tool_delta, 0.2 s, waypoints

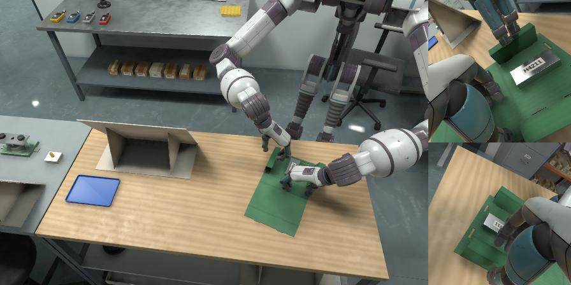R 221 966 776, -10 99 4, 88 11 -45, 39, tips 22 28 154, 30 87 155, 6 87 154. L 308 1019 627, 0 100 0, 89 0 -46, 50, tips 21 -23 153, 30 -93 155, 6 -93 154. Base. Camera 1042, -2 76 65, 100 3 0

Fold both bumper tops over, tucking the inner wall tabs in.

R499496507500500500501t500500500i500500500m500500500 L501501509500500500502t500501501i500500500 B500500500
